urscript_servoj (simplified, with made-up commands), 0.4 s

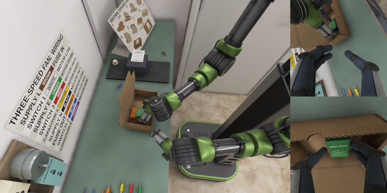R joints -46 16 74 -44 -107 -38, 508 46 909, 42 -3 -91, 8 100 0, 56, tips 0 -37 145, 12 36 147, -12 36 147. L joints 16 -17 123 11 -101 -57, 427 201 988, 55 -55 -63, -47 42 -78, 29, tips 0 24 145, 12 -23 146, -12 -23 147. Torso joints 756. Base. Camera 425 430 1706, 9 -52 -85, -99 -12 -4
right: servoj([-0.7944, 0.2772, 1.2996, -0.7616, -1.8598, -0.6563])
right: rq_move(142)
right: set_thumb([0.000, -0.037, 0.145])
right: set_index([0.012, 0.036, 0.147])
right: set_middle([-0.012, 0.036, 0.147])
left: servoj([0.2779, -0.2992, 2.1414, 0.1848, -1.7612, -0.9989])
left: rq_move(195)
left: set_thumb([0.000, 0.024, 0.145])
left: set_index([0.012, -0.023, 0.146])
left: set_middle([-0.012, -0.023, 0.147])
set_torso([0.756])
set_base([0.000, 0.000, 0.0000])

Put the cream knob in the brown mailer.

right: servoj([-0.7505, 0.1941, 1.5984, -0.8086, -1.9493, -0.8667])
right: rq_move(141)
left: servoj([0.2769, -0.3000, 2.1425, 0.1845, -1.7611, -0.9980])
set_base([0.000, 0.000, -0.0003])
